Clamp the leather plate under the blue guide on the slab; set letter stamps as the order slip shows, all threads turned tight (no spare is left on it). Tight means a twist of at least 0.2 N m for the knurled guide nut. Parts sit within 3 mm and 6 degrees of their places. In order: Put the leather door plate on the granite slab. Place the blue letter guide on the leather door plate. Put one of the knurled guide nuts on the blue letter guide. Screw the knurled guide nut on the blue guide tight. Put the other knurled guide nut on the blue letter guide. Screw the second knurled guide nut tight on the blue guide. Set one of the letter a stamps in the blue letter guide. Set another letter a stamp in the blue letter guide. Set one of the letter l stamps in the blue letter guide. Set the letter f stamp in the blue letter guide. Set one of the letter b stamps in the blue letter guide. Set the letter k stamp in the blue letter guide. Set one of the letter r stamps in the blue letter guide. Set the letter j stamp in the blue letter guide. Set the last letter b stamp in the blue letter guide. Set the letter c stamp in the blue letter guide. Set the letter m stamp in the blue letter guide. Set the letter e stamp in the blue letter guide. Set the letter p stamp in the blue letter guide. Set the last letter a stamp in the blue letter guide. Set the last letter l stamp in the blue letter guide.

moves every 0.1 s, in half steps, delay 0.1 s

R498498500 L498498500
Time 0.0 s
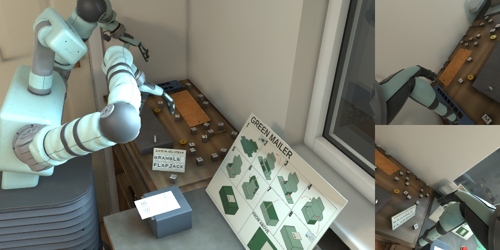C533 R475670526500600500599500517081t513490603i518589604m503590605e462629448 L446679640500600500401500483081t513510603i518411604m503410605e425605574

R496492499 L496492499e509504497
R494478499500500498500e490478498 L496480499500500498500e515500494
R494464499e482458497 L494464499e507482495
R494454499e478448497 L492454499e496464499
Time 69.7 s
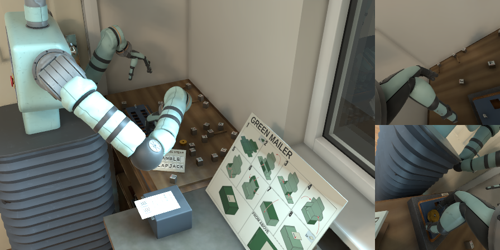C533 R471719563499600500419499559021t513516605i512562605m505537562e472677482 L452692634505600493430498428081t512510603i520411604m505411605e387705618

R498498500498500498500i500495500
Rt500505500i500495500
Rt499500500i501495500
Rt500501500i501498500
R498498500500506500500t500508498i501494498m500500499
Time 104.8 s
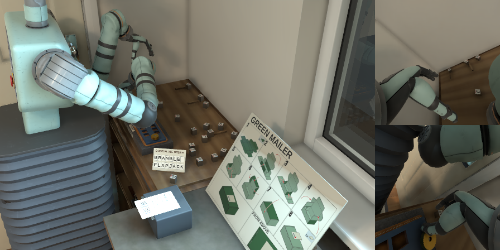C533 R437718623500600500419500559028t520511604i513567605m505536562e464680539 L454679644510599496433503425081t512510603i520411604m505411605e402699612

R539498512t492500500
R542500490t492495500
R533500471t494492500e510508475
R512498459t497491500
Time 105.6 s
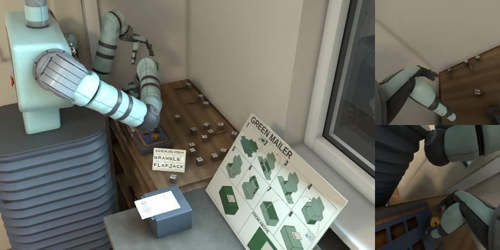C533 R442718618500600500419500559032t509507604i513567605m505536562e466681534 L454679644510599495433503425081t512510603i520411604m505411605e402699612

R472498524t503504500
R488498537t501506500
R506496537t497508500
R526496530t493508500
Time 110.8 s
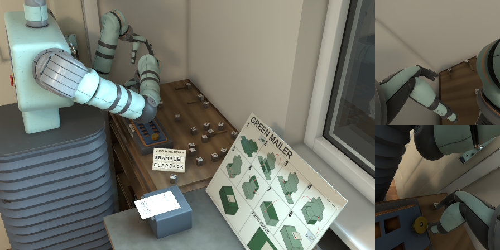C533 R444718625500600500419500559023t510516604i513567605m505536562e464678542 L454679645510599495433503425081t512510603i520411604m505411605e402699613

R500496460t501496500
R496496473t504498500
Rt505499500
hold
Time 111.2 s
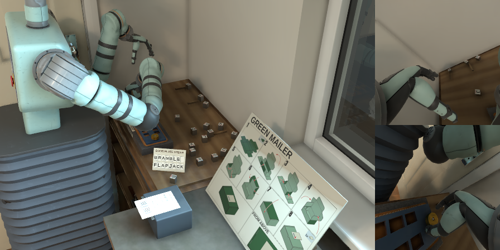C533 R445718619500600500419500559028t511511604i513567605m505536562e466681536 L454679644510599496433503425081t512510603i520411604m505411605e402699612

hold
hold
hold
hold
L517488493502510502500
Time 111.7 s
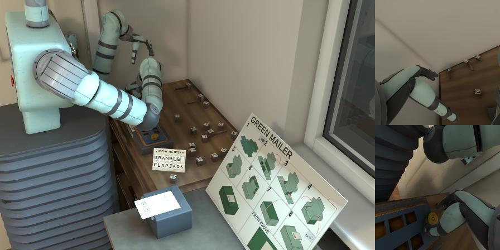C533 R445718619500600500419500559028t513511604i513567605m505536562e466681536 L454679644510599495433503425081t512510603i520411604m505411605e402699612

L542476488506522503500
L570464483509536506500
L591452478513548506500
L603446474515556504500e564448571
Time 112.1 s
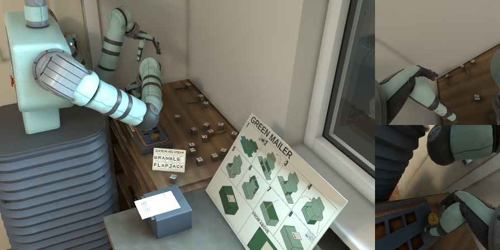C533 R445718619500600500419500559028t513511604i513567605m505536562e466681536 L463675642506600498422504437081t512510603i520411604m505411605e410695614

L606444472517558505500e553440616
L603442474518558503500e543420651
L599444475516556501500e539406638
L597446477514554498500e540408583
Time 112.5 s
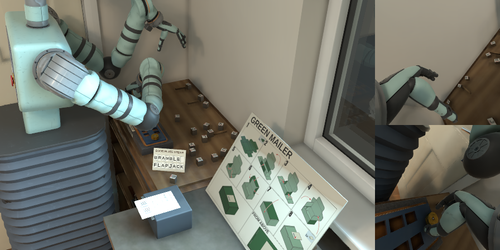C533 R445718619500600500419500559028t513511604i513567605m505536562e466680536 L487663637503600510403505476081t512510603i520411604m505411605e423680634

L595448476513554494500
L576456480509544493500
L549470485507528495500
L524484492505514495500
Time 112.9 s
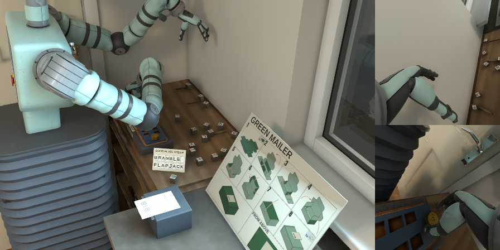C533 R445718619500600500419500559028t513511604i513567605m505536562e466681536 L507653633508598518401506514081t512510603i520411604m505411605e432662645

L505492497501506496500
hold
hold
hold
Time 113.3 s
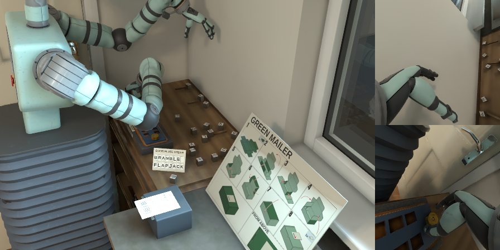C533 R445718619500600500419500559028t513511604i513567605m505536562e466681535 L510651633511598519402507520081t512510603i520411604m505411605e433660645

hold
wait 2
L496498497
hold
hold
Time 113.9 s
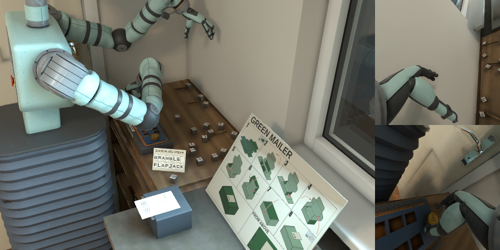C533 R445718619500600500419500559028t513511604i513567605m505536562e466681536 L510652633511598518402507520081t512510603i520411604m505411605e433660645

hold
R503498496500470500500t500505500i500495500 L498496498
R505500493500442500500
R507498493500432500500t500505500
R507498493500436500500t500504500i500496500
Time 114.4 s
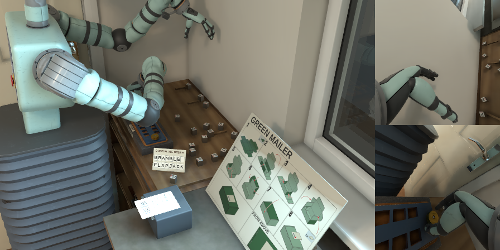C533 R446718619500600500408500540024t513514604i513564606m505536562e466677540 L510651632511598519402507520081t512510603i520411604m505411605e433660645

R503498494500460500500t500501500i500499500
Rt500502500i500497500
Rt499500500i500501500
hold
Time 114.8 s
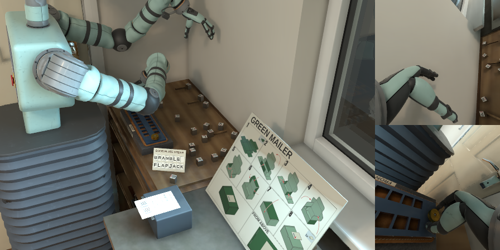C533 R447718618500600500401499510020t513517604i513562606m505536562e466673546 L510652633511598518402507520081t512510603i520411604m505411605e433660645

hold
hold
Rt500505500i500494500
Ri500495500
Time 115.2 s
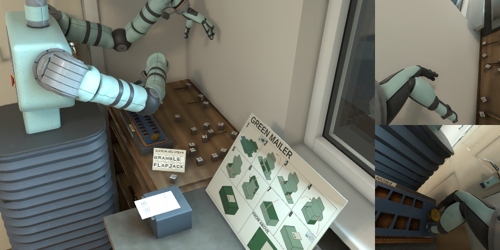C533 R447718618500600500401500510020t512517604i513562605m505536562e466673546 L510652633511598518402507520081t512510603i520411604m505411605e433660645

Ri500494500
R498500498t500504500i500494500
Rt500504500i500494500
R498500498500506498500t501502500i501495499
R500500498498534498500t501509498i501490497m500500498
